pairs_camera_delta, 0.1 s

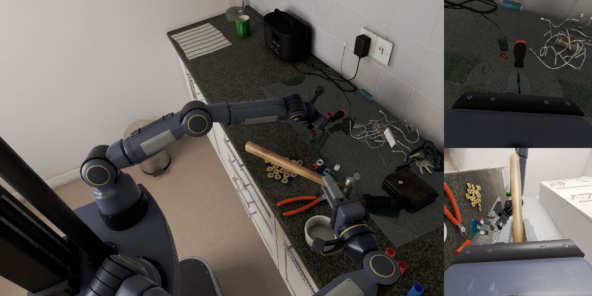R 259 89 743, -19 -69 69, -16 -68 -72, 24. L 386 -95 1123, 70 15 69, 52 56 -65, 3. Camera 844, -17 -68 -72

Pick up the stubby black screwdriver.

R: position x=-1 y=-1 z=-1 rotation rx=+0.1 ry=+0.0 rz=+0.0 grip=-24 | L: position x=-27 y=-19 z=-4 rotation rx=+0.4 ry=+1.6 rz=+1.8 grip=-3
